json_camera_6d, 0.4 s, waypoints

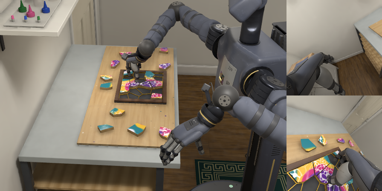R -51 -91 1936, 0 84 54, -50 -47 72, 34, tips 15 13 124, 15 80 125, 6 44 74, -10 40 66, -21 39 59. L 117 173 1187, -1 84 54, 98 -10 17, 96, tips 15 12 123, 21 -106 124, 4 -106 125, -13 -107 122, -28 -104 102. Base. Camera 1867, 1 -84 -54
{"right": {"position": [-0.051, -0.091, 1.936], "rotation": [-0.864, 0.269, -0.425, -0.503, -0.471, 0.725], "gripper": 0.034, "thumb": [0.015, 0.013, 0.124], "index": [0.015, 0.080, 0.125], "middle": [0.006, 0.044, 0.074], "ring": [-0.010, 0.040, 0.066], "little": [-0.021, 0.039, 0.059]}, "left": {"position": [0.117, 0.173, 1.187], "rotation": [-0.201, -0.533, 0.822, 0.980, -0.102, 0.173], "gripper": 0.096, "thumb": [0.015, 0.012, 0.123], "index": [0.021, -0.106, 0.124], "middle": [0.004, -0.106, 0.125], "ring": [-0.013, -0.107, 0.122], "little": [-0.028, -0.104, 0.102]}, "base": [0.000, 0.000, 0.000]}

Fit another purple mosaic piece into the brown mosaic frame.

{"right": {"position": [-0.099, -0.144, 2.009], "rotation": [-0.604, 0.424, -0.675, -0.797, -0.329, 0.507], "gripper": 0.030, "thumb": [0.015, 0.014, 0.124], "index": [0.015, 0.076, 0.125], "middle": [0.005, 0.044, 0.074], "ring": [-0.010, 0.041, 0.066], "little": [-0.021, 0.039, 0.060]}, "left": {"position": [0.117, 0.173, 1.187], "rotation": [-0.201, -0.534, 0.821, 0.980, -0.101, 0.174], "gripper": 0.096, "thumb": [0.015, 0.012, 0.123], "index": [0.021, -0.106, 0.124], "middle": [0.004, -0.106, 0.125], "ring": [-0.013, -0.107, 0.122], "little": [-0.028, -0.104, 0.102]}, "base": [0.000, 0.000, 0.000]}
